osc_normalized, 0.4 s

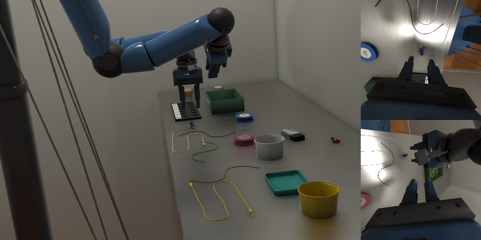R 501 -131 201, 4 70 -71, 5 71 70, 22. L 449 -28 78, 0 1 -100, -96 26 0, 38. Base. Camera 65 -1629 473, 20 94 -26, 97 -23 -10

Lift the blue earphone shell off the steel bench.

[-0.007, 0.080, 0.013, 0.063, 0.015, 0.015, 0.53, -0.009, -0.022, -0.100, -0.005, 0.012, 0.038, 0.20, 0.000, 0.000, 0.000]
